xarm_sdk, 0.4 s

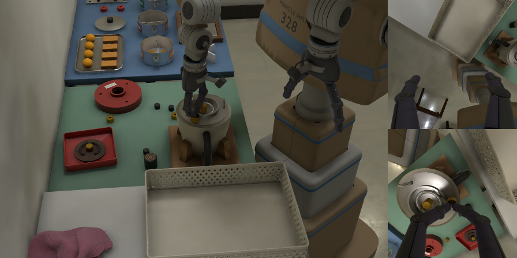R 385 -117 188, 0 0 -100, 94 34 0, 1, tips 0 -10 144, 0 7 144. L 333 223 381, 0 0 -100, 0 -100 0, 126, tips 0 75 146, 0 -74 147. Base. Camera 1102 774 1103, -47 -59 -65, -78 63 0
right.set_servo_cartesian([384.9, -117.3, 187.5, -179.9, 0.1, 110.1])
right.set_gripper_position(6)
right.move_thumb(0.0, -10.2, 143.8)
right.move_index(0.0, 7.4, 143.8)
left.set_servo_cartesian([332.5, 223.2, 380.7, -180.0, 0.2, 0.0])
left.set_gripper_position(850)
left.move_thumb(0.0, 74.5, 146.0)
left.move_index(0.0, -74.0, 146.6)
base.move(0.0, 0.0, 0.0)

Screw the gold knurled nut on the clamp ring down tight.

right.set_servo_cartesian([384.7, -117.7, 189.9, -180.0, 0.1, 164.4])
right.set_gripper_position(53)
right.move_thumb(0.0, -13.8, 145.9)
right.move_index(0.0, 12.8, 146.2)
left.set_servo_cartesian([331.8, 223.3, 380.7, -179.9, 0.1, 0.0])
base.move(0.0, -0.1, 0.0)
